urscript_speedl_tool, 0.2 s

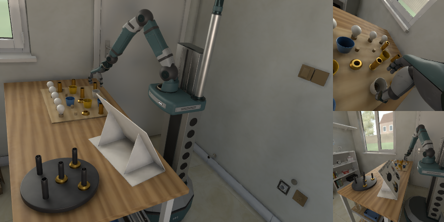R -403 675 1646, 0 100 -1, -91 0 41, 71, tips 15 4 124, 21 89 125, 4 89 125. Base. Camera 796, 6 44 89, 99 -14 0

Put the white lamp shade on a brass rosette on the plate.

speedl(in_tool([-0.051, 0.037, 0.041, 0.02, -0.02, 0.08]), a=5)
rq_move(67)
set_thumb([0.000, 0.000, 0.000])
set_index([0.000, 0.000, 0.000])
set_middle([0.000, 0.000, 0.000])
set_base([0.000, 0.000, 0.00])
